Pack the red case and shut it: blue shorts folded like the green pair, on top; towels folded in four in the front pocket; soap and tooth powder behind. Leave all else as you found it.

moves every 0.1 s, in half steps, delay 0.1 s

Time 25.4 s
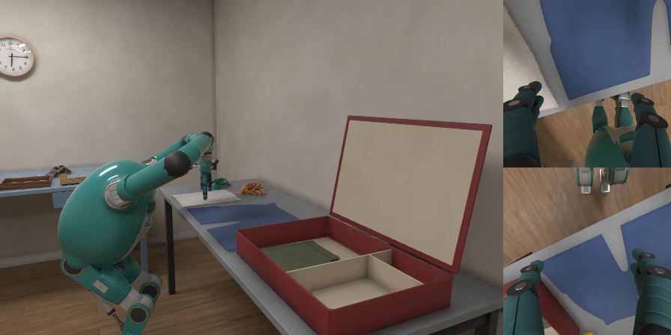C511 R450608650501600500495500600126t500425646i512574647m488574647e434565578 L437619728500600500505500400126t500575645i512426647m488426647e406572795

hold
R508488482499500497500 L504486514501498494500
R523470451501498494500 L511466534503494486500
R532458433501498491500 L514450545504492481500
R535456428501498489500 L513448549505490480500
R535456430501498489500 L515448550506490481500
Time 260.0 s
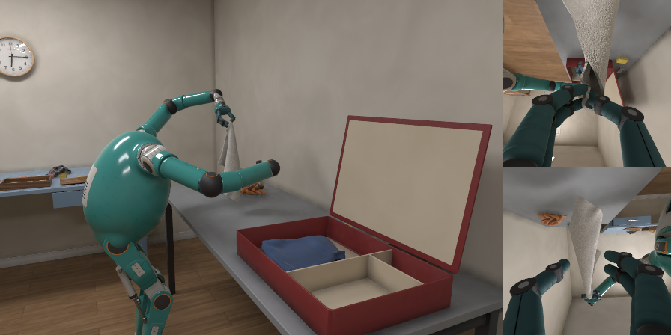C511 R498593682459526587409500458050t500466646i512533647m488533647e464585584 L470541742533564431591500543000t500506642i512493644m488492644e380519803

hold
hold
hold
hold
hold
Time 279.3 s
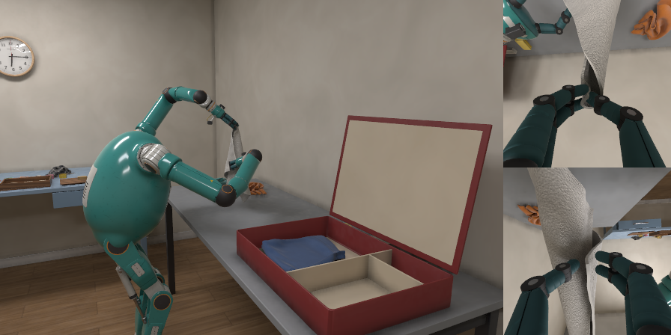C511 R480593728460534585410500457024t500479645i512521646m488520646e474605617 L479544740574564520474500597000t500506643i512494644m488493644e385503784

Rt500502500i500497500m500498500
Rt500506498i500494498m500495498
Rt500512495i500489497m500490497
Rt500499501i500501501m500501501
Rt500505499i500496499m500496499
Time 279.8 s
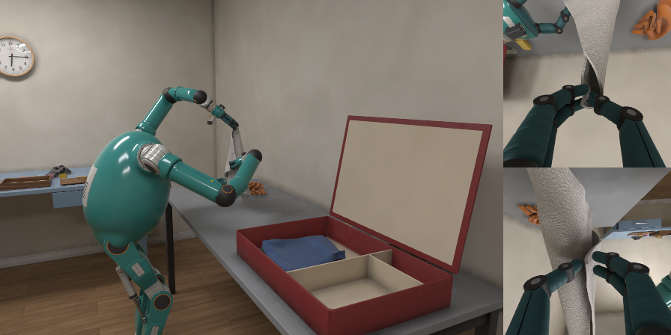C511 R480593728460534585410500457005t500489642i512512644m488512644e474605617 L479544740574564520474500597000t500506643i512494644m488493644e385503784

Rt500495503i500503502m500502502
Rt500502500i500497500m500498500
Rt500496502i500502501m500502501
Rt500503499i500498499m500498499
Rt500500501i500499501m500499501
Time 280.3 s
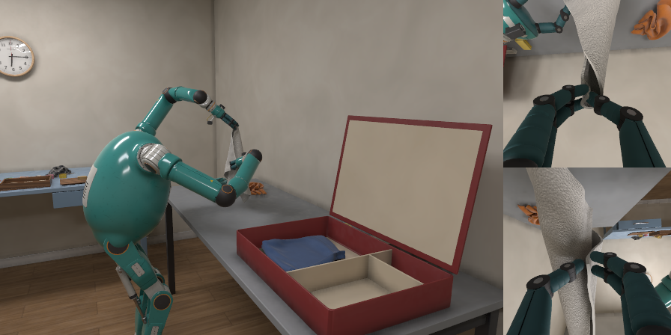C511 R480593728460534585410500457009t500487644i512513646m488513646e474605617 L479544740574564520474500597000t500506643i512494644m488493644e385503784

Rt500505498i500496499m500496499
Rt500514494i500489496m500489496
Rt500501500i500499500m500499500
Rt500505499i500496499m500496499
Rt500512494i500490496m500490496
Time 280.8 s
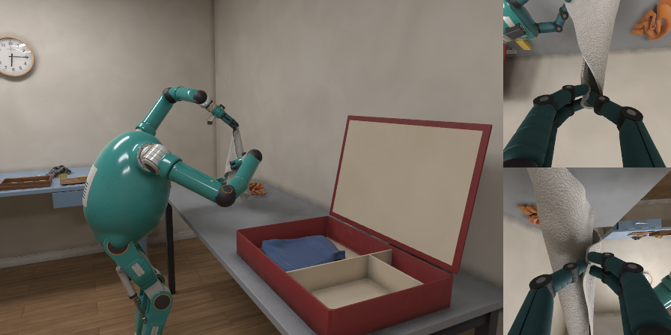C511 R480593728460534585410500457001t500491643i512509645m488510645e474605617 L479544740574564520474500597000t500506643i512494644m488493644e385503784

Rt500520488i500483492m500483492
Rt500521488i500483492m500482492
hold
Ri500484492
hold
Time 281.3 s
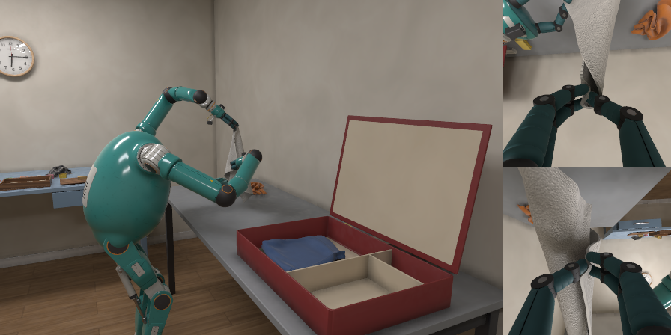C511 R480593728460534585410500457000t500494643i512507645m488507645e474605617 L479544740574564520474500597000t500506643i512494644m488493644e385503784

hold
hold
hold
hold
hold
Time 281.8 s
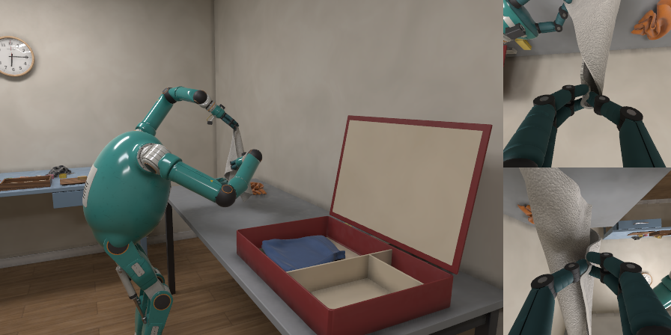C511 R480593728460534585410500457000t500494643i512507645m488507645e474605617 L479544740574564520474500597000t500506643i512494644m488493644e385503784

hold
hold
hold
hold
hold
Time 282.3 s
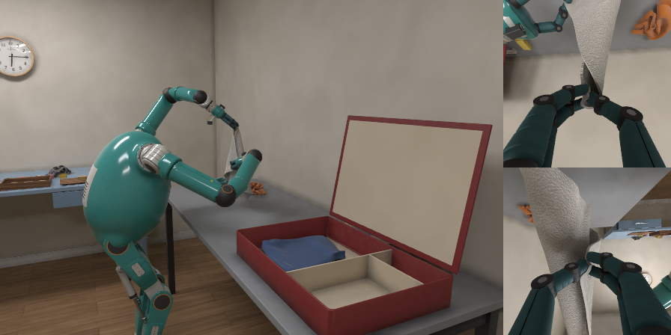C511 R480593728460534585410500457000t500494643i512507645m488507645e474605617 L479544740574564520474500597000t500506643i512494644m488493644e385503784

hold
hold
hold
hold
hold
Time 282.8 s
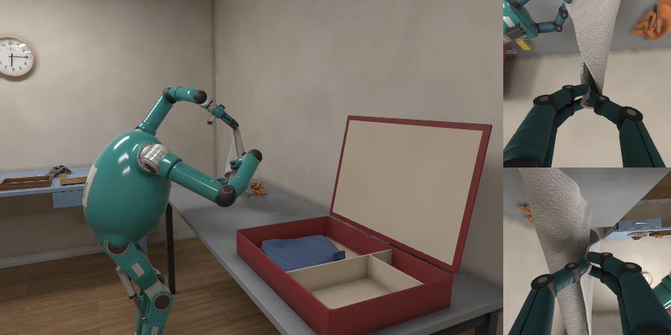C511 R480593728460534585410500457000t500494643i512507645m488507645e474605617 L479544740574564520474500597000t500506643i512494644m488493644e385503784

hold
hold
hold
R498500499 L497502501494506499500e500516521
R499498497 L495504504488512498500e496534544
R499498497 L495504509486514497500
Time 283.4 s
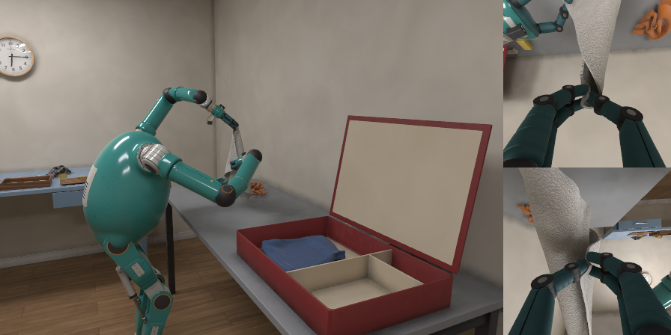C511 R480593728460534585410500457000t500494643i512507645m488507645e474605617 L478544740575564516477503597000t500506643i512494644m488493644e384506789

R498498496 L494504506484514496500
L495504501484512496500
R499500495498500499500 L496506502484512496500
L497504505484512496500
R499498497 L494506506482512495500
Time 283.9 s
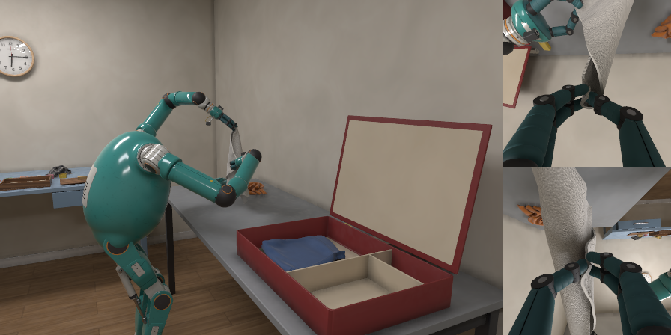C511 R480593727460535585410500457000t500494643i512507645m488507645e474604616 L477546741578562498489518598000t500506643i512494644m488493644e380513798

R499498497 L495506504482512495500
R499500495 L496506502482512495500
R499500495 L496506502482512495500
R499498497498500499500 L495506504482510495500
R499498497 L495506504482510495500
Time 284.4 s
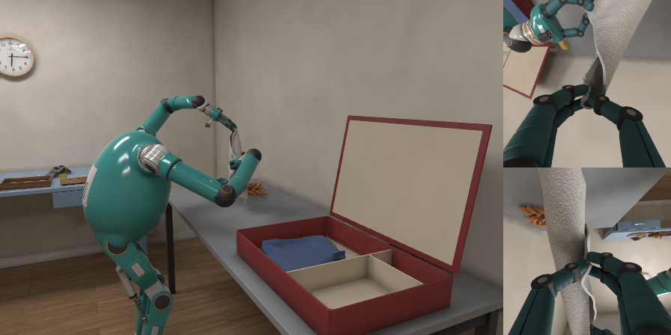C511 R480592726460535585410500457000t500494643i512507645m488507645e474604615 L476547742580557479500534594000t500506643i512494644m488493644e374520806

R498500496i500483492 L495506504481508494500
R498500496 L496506502477506496500
R498498496 L497506501474506501500
L497506501471504502500
R499498497498500499500 L496506500471502502500e484514512
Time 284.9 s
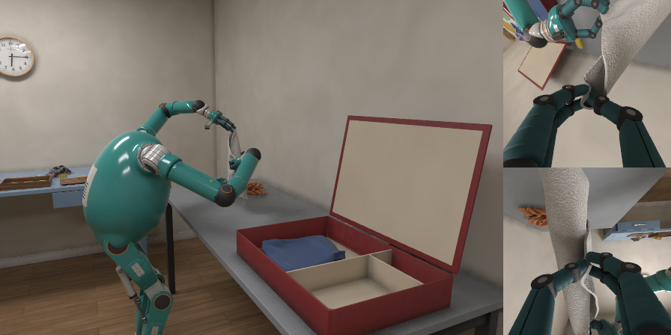C511 R479592725460536584410500457000t500493643i512507645m488507645e473604614 L475548742579549463507553585000t500506643i512494644m488493644e370527811

R500498496 L496506500472502500500
R499498495 L497506498472502500500
L497508501472500500500e486512508
R499498497 L496504500472500500500e486512508
R499498495 L495504497472500500500
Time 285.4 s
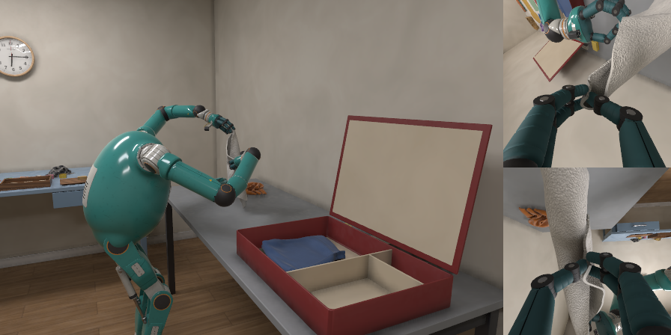C511 R479592724460537584410500457000t500493643i512507645m488507645e473603614 L474550741578538451507573568000t500505642i512494644m488493644e366530814

R499498495498500499500 L496506500472498500500
L497508501474496506500
R499498497498500499500 L498504499472494512500e489478491
R499498495e502490492 L498502499472492516500e486456480
R500496493498500499500 L496500500473492515500e487462483
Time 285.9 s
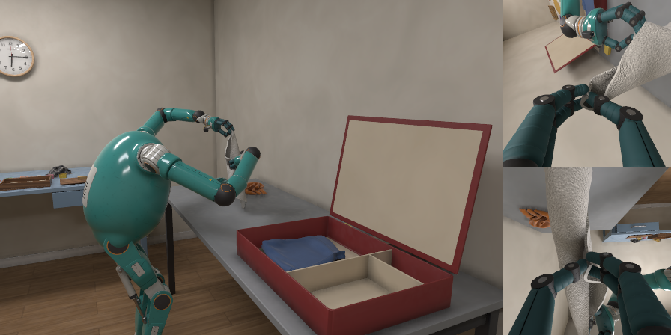C511 R479592723461538584410500457000t500493643i512507645m488507645e474602612 L473551741578530445499588547000t500505642i512494644m488493644e363528813

R499494495 L495502501473492515500
R500498496497500501500 L498504503472490516500
R500498496 L498502503472490516500
R499496495498500499500 L497500498473492515500
R499498495 L496504500473492515500
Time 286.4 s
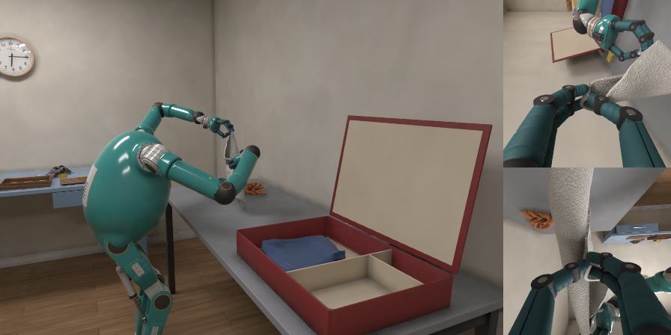C511 R478591722461540583410500457000t500493643i512507645m488507645e474600611 L472551741578528445482596522000t500505642i512494644m488493644e361523811

R500496496498500499500 L497502501473492515500
R500498496497500498500m500484492 L497502501473492515500
R500496496 L497502501473492515500
R500498496 L496502500475492516500
R499498495498500499500 L496502500475490516500
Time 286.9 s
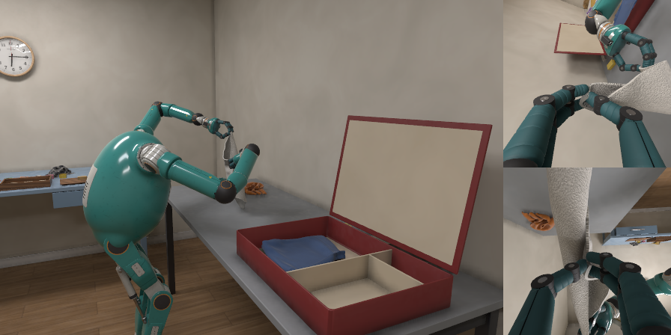C511 R478590720461542582410500457000t500493643i512507645m488507645e474599610 L471552742579525444467594496000t500505642i512494644m488493644e360523811

R499498495 L496502500475490516500
R500496496498500499500 L497502501475492516500
R500496496 L497504501475492516500
R500496496498500499500 L497502501475490516500
R499498495 L496502500475490516500
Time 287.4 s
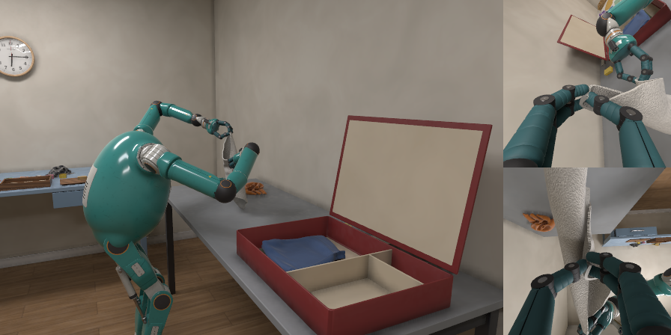C511 R478589719462543582410500457000t500493643i512507645m488507645e474598609 L470553742580525445455585472000t500505642i512495644m488493644e359521810

R499498495498500499500 L496502500476492514500
R499498495 L498502503478492515500
R500496496498500499500 L499502502481492512500
L500500500489494507500
hold
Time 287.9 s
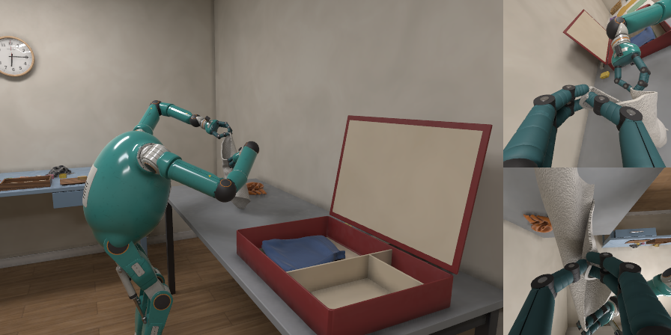C511 R478588718462545581409500457000t500493643i512507645m488507645e474597608 L469553742581525447448571453000t500505642i512495644m488493644e359521810

hold
R501500498498500499500 L499500502493496505500
R500498496 L499502502482492511500
R499496495498500499500 L498502499480492514500
R499498495497500501500 L497502501480492514500
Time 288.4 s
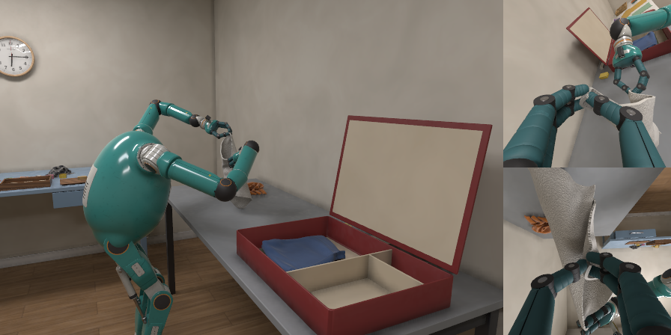C511 R478588717462546581409501457000t500493643i512507645m488507645e474596608 L469554743582525449446563444000t500505642i512495644m488493644e358520809

R500496496 L497500501481490512500
R500498496498500499500 L499502502481490512500
R500498496 L499502502481492512500
R499498495498500499500 L499502502483492513500
R499496495 L499500502482490515500
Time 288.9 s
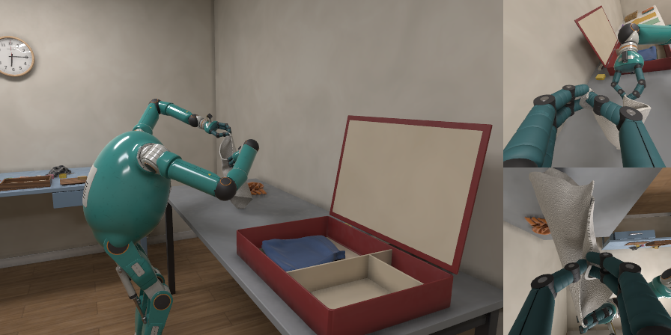C511 R478588716463547580409500458000t500493643i512507645m488507645e475595607 L469554743583527451444545431000t500505642i512495644m488493644e358519808

R499496495497500498500 L500500500482490515500
R500498496 L500502500481492512500
R500498496 L499502502481492512500e499504502
R500498496498500499500 L498502503483490513500
R499496495 L499500502483490513500
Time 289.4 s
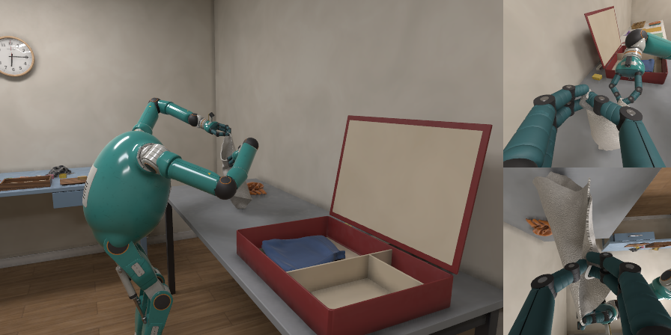C511 R478587714463549579409500458000t500493643i512507645m488507645e475594606 L469555744583530454446526420000t500505642i512495644m488493645e357517807

R501488494497500498500 L500500500483492513500e499494497
R504486493494500499500 L499502502482492515500
R504484493492500498500 L499502502483492513500
R502484492493500496500 L499500502483490513500e499494495
R504482493493500496500 L498500503489488515500
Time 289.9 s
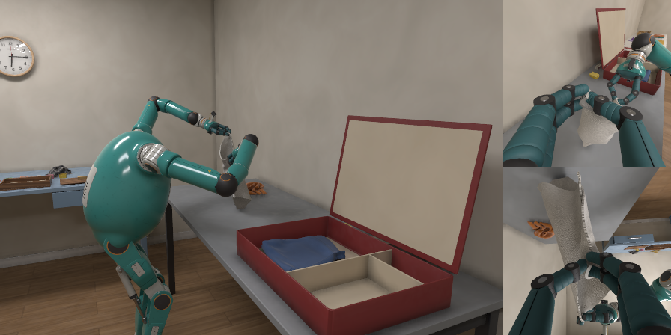C511 R478584712464554576409500458000t500493643i512507645m488507645e476589606 L468555744583534456451506413000t500505642i512495644m488493645e357515806

R504482493493500496500 L497502505496486516500e496472479
R504482493493500496500 L497502505498484515500
R504484493492500498500 L496504507497482517500e498478483
R504484493492500498500 L496504507497482517500e501484487
R502482492493500496500 L497502505499484518500e503490490
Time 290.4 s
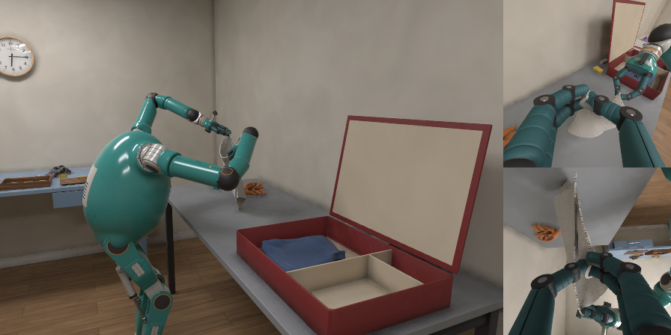C511 R479579710466560573409500458000t500493643i512507645m488507645e478583608 L467556746583545466464495407000t500505642i512494644m488493645e356509801

R502484492493500496500 L497504505499484518500
R504484493493500496500 L497504505499484518500e508498498
R504482493493500496500 L496502507499484518500e511502501
R504484493493500496500 L498502508499484518500e513502501
R504484493494500499500 L499500506496482519500e517500498
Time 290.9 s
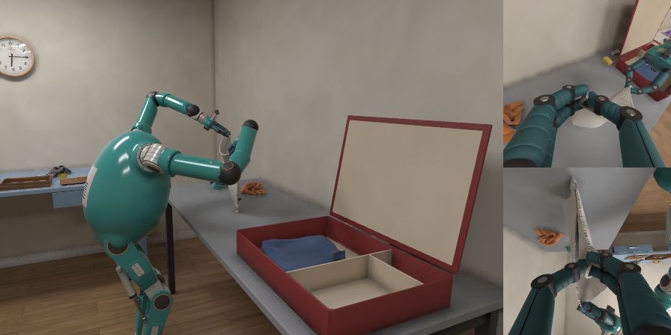C511 R480575708468566568409500458000t500493643i512507645m488507645e479578609 L466558748578558478480490403000t500505642i512494644m488493645e359508800

R504484493492500498500 L497500505493478521500e520500498
R504482493493500496500 L497498505490478522500e520500498
R504482493493500496500 L499500506489478524500e523500497
R504482493493500496500 L499500506487476523500e525502496
R504484493493500496500 L500498504487476523500e525502496
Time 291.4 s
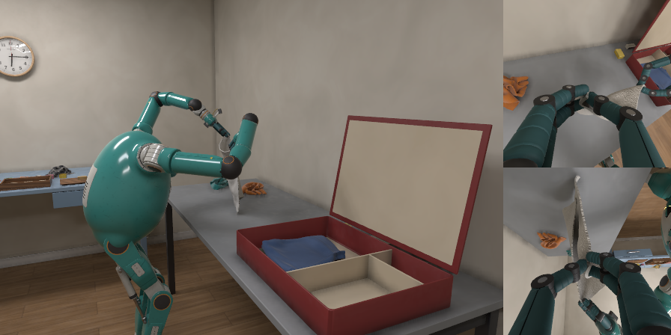C511 R481571706470571564409500458000t500493643i512507645m488507645e480572611 L466558750568572488503481402000t500505642i512494644m488493645e364508799

R502484492493500496500 L499498506487476523500e528502495
R504482493492500498500 L499498506489476524500e530504496
R504482493492500498500 L498498503489480519500e528508500
R503486495493500496500 L499500502491484516500e524512502
R503484495493500496500 L500498504493486512500
